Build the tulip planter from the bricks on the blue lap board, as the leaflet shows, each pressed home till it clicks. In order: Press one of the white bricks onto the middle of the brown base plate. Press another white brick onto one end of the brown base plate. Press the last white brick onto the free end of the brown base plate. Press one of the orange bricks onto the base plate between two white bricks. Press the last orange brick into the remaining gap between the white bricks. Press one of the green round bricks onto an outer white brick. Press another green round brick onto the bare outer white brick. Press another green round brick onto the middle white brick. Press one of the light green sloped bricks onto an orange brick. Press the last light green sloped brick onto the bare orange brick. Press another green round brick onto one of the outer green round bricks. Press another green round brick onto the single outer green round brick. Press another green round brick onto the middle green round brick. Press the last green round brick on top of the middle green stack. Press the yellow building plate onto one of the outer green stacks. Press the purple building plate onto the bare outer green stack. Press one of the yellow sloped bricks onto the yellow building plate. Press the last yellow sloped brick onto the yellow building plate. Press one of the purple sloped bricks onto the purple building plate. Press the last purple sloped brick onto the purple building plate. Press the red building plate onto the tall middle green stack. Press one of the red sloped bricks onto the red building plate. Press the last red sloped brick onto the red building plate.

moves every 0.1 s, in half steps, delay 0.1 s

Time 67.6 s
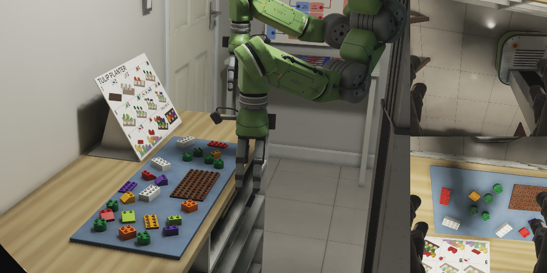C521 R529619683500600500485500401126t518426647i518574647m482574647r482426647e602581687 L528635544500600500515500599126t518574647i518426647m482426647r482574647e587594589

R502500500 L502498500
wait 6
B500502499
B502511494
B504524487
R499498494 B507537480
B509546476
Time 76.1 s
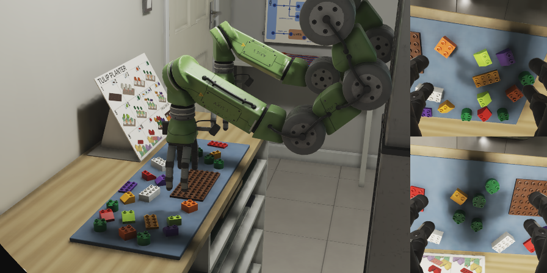C521 R516648678500600500487500401111t518437647i518563647m482563647r482437647e588607657 L489652581500600499488499401110t518563647i518437647m482437647r482563647e560616562

R439524587500432500500t500506500i500489500m500489500r500511500 L453516571502426501500t500494500i500511500m500511500r500489500
R439530587501432502500t500505500i500489500m500489500r500511500 L453522571501426502500t500495500i500511500m500511500r500489500
R441534587501432502500t500506500i500489500m500489500r500511500 L455524570500426500500t500494500i500511500m500511500r500489500
R444538584503434503500t500507500i500489500m500489500r500511500 L457528570502424501500t500493500i500511500m500511500r500489500
R445544579503436503500t500508500i500489500m500489500r500511500 L456534568502424501500t500492500i500511500m500511500r500489500
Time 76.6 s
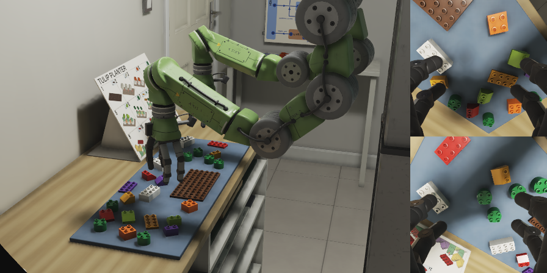C521 R500655700501600499546498411085t518446647i518547647m482547647r482453647e570605666 L476658599501600499552499414085t518554647i518452647m482452647r482548647e544622570

R448554574502440501500t500509500i500489500m500489500r500511500 L456544566501428502500t500492500i500512500m500512500r500488500
R454564566501448502500t500509500i500488500m500488500r500512500 L460554559501436502500t500491500i500512500m500512500r500488500
R464566551501458504500t500509500i500490500m500490500r500510500 L469558548502448501500t500491500i500510500m500510500r500490500
R481554528503476503500t500508500i500494500m500494500r500506500 L483548528502468501500t500491500i500505500m500505500r500495500
R492536510503490503500t500511500i500496500m500496500r500504500 L494534510503486503500t500489500i500504500m500504500r500496500
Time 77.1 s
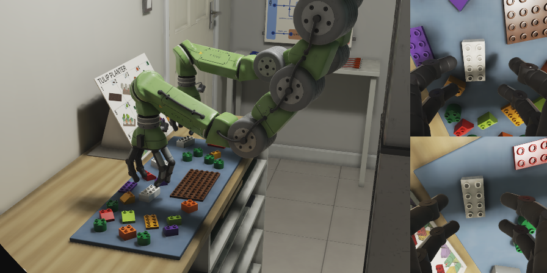C521 R488671717501600499581499441056t518460647i518532647m482532647r482468647e555604678 L466671614501600499589499455056t518540647i518468647m482468647r482532647e533625578

R500518500t500504499i500492498m500492498r500508498 L502516499t500496499i500508498m500508498r500492498
Ri500499500m500499500r500501500 Lt500499500i500501500m500501500r500499500
Rt500504500 Lt500496500
Rt500509499i500491498m500491498r500509498 L501500498500500500500t500491499i500509498m500509498r500491498
Rt500500501i500501500m500501500r500499500 Lt500499500i500499500m500499500r500501500
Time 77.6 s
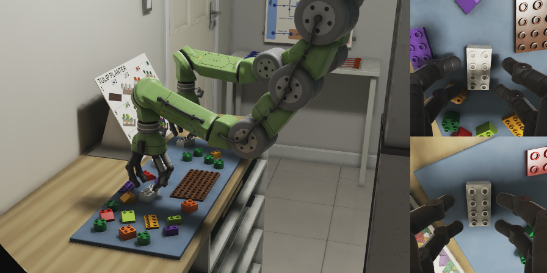C521 R487674718500600500582500442045t518467646i518528647m482528647r482472647e554606679 L466674615500600500591500458045t518532647i518472647m482472647r482528647e533626578

Rt500501500 Lt500499500
hold
R501496498
hold
Rt500501500
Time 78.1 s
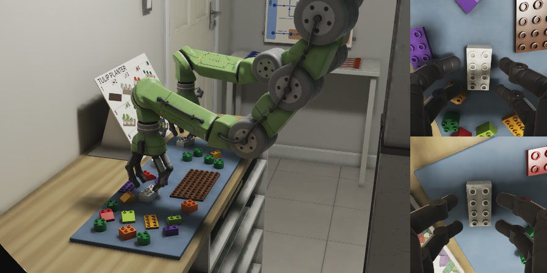C521 R487674718500600500582500442042t518471647i518528647m482528647r482471647e554606679 L466674615500600500591500458042t518529647i518471646m482471646r482529646e533626578

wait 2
R501508498 L499508498
R503522497500498500500 L501522498
R503526497 L501528498
R503522497500500500500t500501500i500499500m500499500r500501500 L502522499t500499500i500501500m500501500r500499500
R501514498t500507500i500493500m500493500r500507500 L502514499t500493500i500506500m500506500r500494500
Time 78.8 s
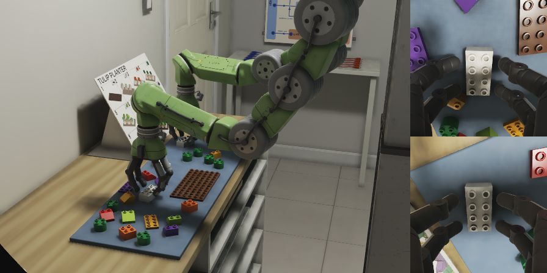C521 R487678718500600500582500443042t518471647i518529647m482529647r482471647e554607679 L466678615500600500591500458042t518529647i518471646m482471646r482529646e533626578

Rt500509500i500492500m500492500r500508500 Lt500489500i500511500m500511500r500489500
R502502499t500509497i500486496m500486496r500514496 L501504498t500494498i500508498m500508498r500492498
Rt500501500i500498500m500498500r500502500 Lt500499500i500501500m500501500r500499500
Rt500507498i500490497m500490497r500510497 Lt500492498i500511497m500511497r500489497
Rt500519493i500475490m500475490r500526490 L501498498t500480493i500526490m500526490r500474490
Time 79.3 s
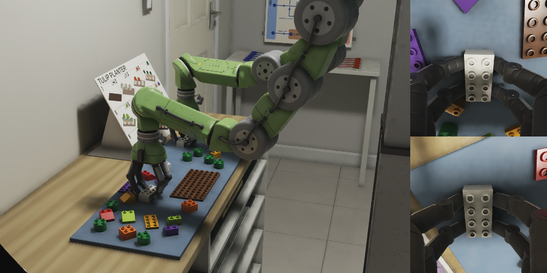C521 R487680718500600500582500443029t518477646i518522646m482522646r482477646e554608679 L466680615500600500591500458030t518523646i518477646m482477646r482523646e533626578

R499492498t500529486i500461479m500461479r500539479 L501492498t500471486i500539479m500539479r500460479
R499484498t500530485i500459477m500459477r500541477 L502486499t500471485i500540478m500540478r500460478
R501468498t500528486r500540478 L504476501500504500500t500472486i500539479m500539479r500462479
R504454499r500539478 L511470503500510500500t500473487m500538479r500463480
R504460499 L526472514500530500500t500474488i500538480m500538480
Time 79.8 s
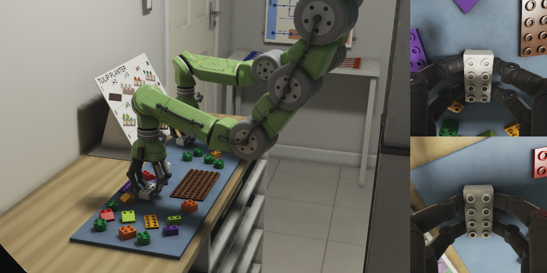C521 R487676718500600500582500443025t518480645i518521646m482521646r482480646e554606678 L466677615500600500590500456025t518520646i518479646m482479646r482520646e534626578

R503480497 L544480525500554500500
L554488531500568500500
L557494534500572500500m500537480r500464481
L557496534500574500500
L559498534500574500500
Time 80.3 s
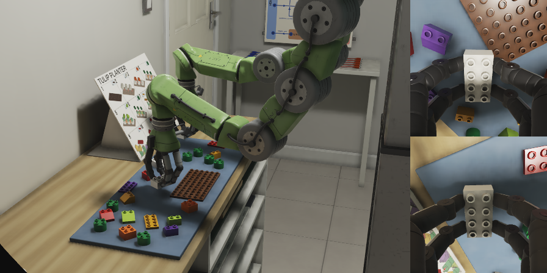C521 R487672717500600500582500443025t518480645i518521646m482521646r482480646e554605678 L476674621500600500562500421025t518520646i518479646m482479646r482520646e539628579

L559500534500574500500t500475488i500537481m500537481
L559500534499572498500
L556502532499570498500
R500498500 L554506531500568500500
L542512524502554499500
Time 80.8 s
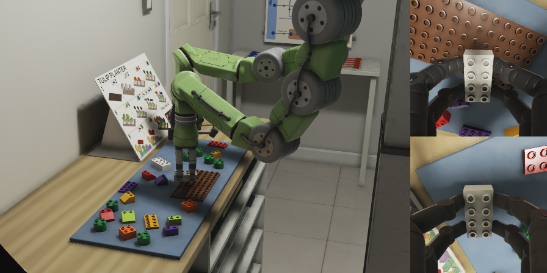C521 R487672717500600500582500443025t518480645i518521646m482521646r482480646e554605678 L491674631500600500501500400025t518520646i518479646m482479646r482520646e546629579

L526514514502532499500
L512510505502514499500
L504504501
hold
L501500498
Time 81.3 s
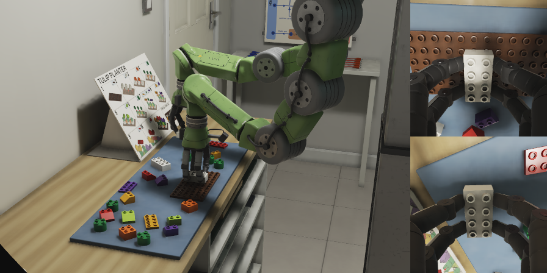C521 R487672718500600500582500443025t518480645i518521646m482521646r482480646e554605679 L497676635500600501473501404025t518520646i518479646m482479646r482520646e549630579

L501500498500500500500
L503502495
L503504495499502498500
L503506495
L501506498
L501510498
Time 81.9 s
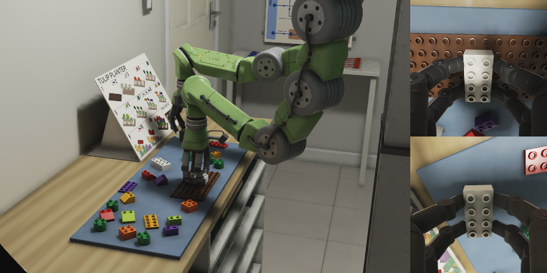C521 R487672718500600500582500443025t518480645i518521646m482521646r482480646e554605679 L498678634501600500472500404025t518520646i518479646m482479646r482520646e549630579

L503514497
L505520495
L505530495t500474488i500538480m500538480
L507532494t500474487r500463480
L507526494499500498500t500473487i500539479m500539479r500462479
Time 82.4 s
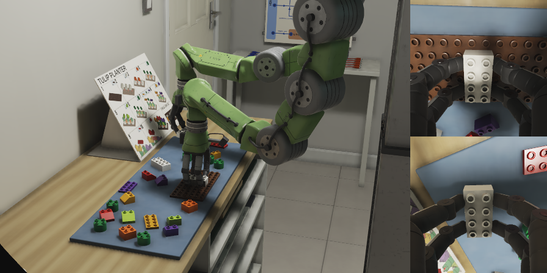C521 R487672717500600500582500443025t518480645i518521646m482521646r482480646e554605679 L498679634500600501472501404025t519520645i518479646m482479646r482520645e550630578

Lt500472486i500540478m500540478r500461478
hold
Lt500474488i500537481m500537481r500464481
R502496493500496500500 L505518497t500488496i500518494m500518494r500482494
R504492484500490500500 L502508499t500501500i500500501m500500501r500500501
R506490469500476500500 L502502499t500501500i500499500m500499500r500501500
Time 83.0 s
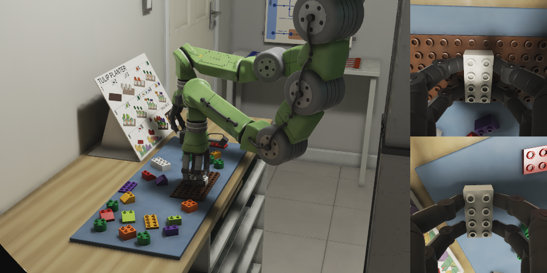C521 R487672717500600500583500444025t518480645i518521646m482521646r482480646e554605678 L498679634500600501472501404025t519520645i518479646m482479646r482521645e549630578

R510490454500462500500 L501502498t500501500i500498500m500498500r500501500
R515490440500452500500 L501500498t500501500i500498500m500498500r500501500
R517490433500448500500 L503498497t500503500i500497500m500496500r500503500
R517492431500446500500 L503484497t500506500i500494500m500494500r500506500
R517492431499446498500 L501464498t500505501m500495501r500507501
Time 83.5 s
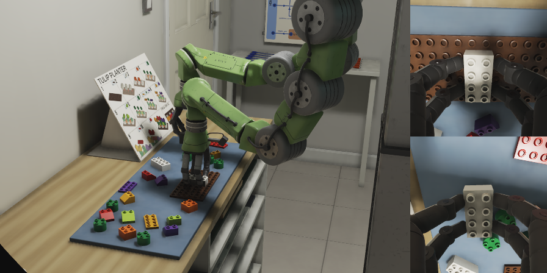C521 R490670703499600500598501479025t518480645i518521646m482521646r482480646e560607671 L498679634501600501472501404033t519524646i518475646m482475646r482524646e549630579

R517494431499446498500 L486454473501506504500i500497501r500504501
R515496432500446500500 L467458439502516508500
R516498429500446500500 L454472413505524509500t500501500
R516498429500446500500 L447484403505526511500
R516498429498446501500 L446492399503526512500
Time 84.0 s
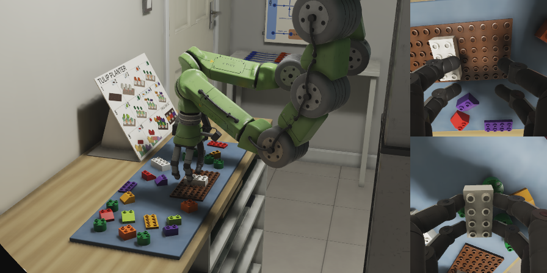C521 R494669684500600501594500533025t518480645i518521646m482521646r482480646e569607662 L489669619495600504458502409042t519529646i518471647m482471647r482529647e551630572

R515500432498446499500 L446496401503526512500
R517502431499444498500 L447498403505526511500
R517502433500446500500 L447500403505526511500
R517504433498446501500e521494484 L446502401506526513500
R517506431498446501500e517494485 L446504401506526513500
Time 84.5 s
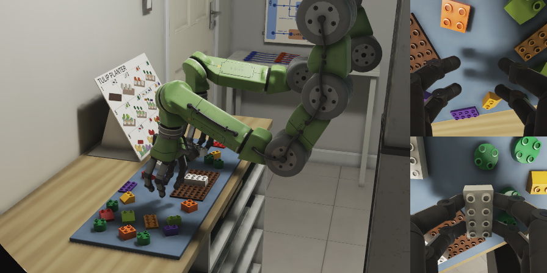C521 R498669668500600501571500570025t518480645i518521646m482521646r482480646e574607658 L476669596488599511440501420042t519529646i518471647m482471647r482529647e552631566

R515508432500446500500e515496486 L446506401507526511500
R515512434500448500500e513500488 L447506403506526509500e470502481
R514518444500454500500 L447508404506524509500
R513526457498464501500 L448510408506524509500
R507524473498478501500 L460510428506520509500
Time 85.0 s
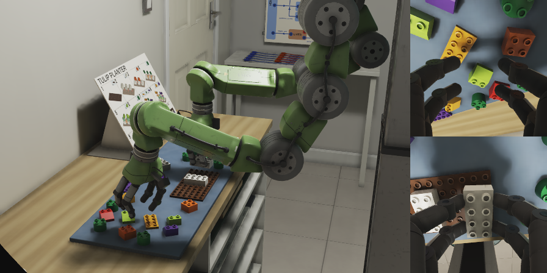C521 R501673651500600500530500595025t518480645i518521646m482521646r482480646e579607654 L460671568484596522422501438042t519529646i518471647m482471647r482529647e545630559

R506522490 L475510453503512505500
R502512499 L489506476501506504500
hold
hold
hold
